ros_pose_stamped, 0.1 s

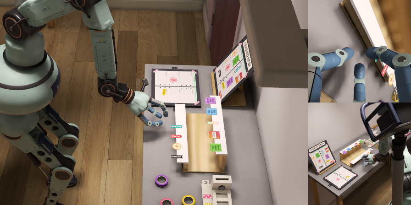R 490 -224 70, 78 -2 -63, 33 -84 43, 23, tips 0 -20 146, 17 10 147, -17 9 147. Base. Camera 421 -1556 1467, 2 71 -70, 100 0 4
pose: {position: {x: 0.4903, y: -0.2244, z: 0.0697}, orientation: {x: 0.867, y: 0.249, z: 0.411, w: 0.131}}
gripper: {position: 0.0232}
thumb: {thumb_x: 0.0000, thumb_y: -0.0195, thumb_z: 0.1464}
index: {index_x: 0.0172, index_y: 0.0102, index_z: 0.1466}
middle: {middle_x: -0.0167, middle_y: 0.0094, middle_z: 0.1466}
base: {forward: 0.0000, left: 0.0000, turn_left: 0.000}

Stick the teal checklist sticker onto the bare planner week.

pose: {position: {x: 0.4941, y: -0.2521, z: 0.0671}, orientation: {x: 0.840, y: 0.228, z: 0.474, w: 0.133}}
index: {index_x: 0.0171, index_y: 0.0102, index_z: 0.1466}
middle: {middle_x: -0.0170, middle_y: 0.0095, middle_z: 0.1467}
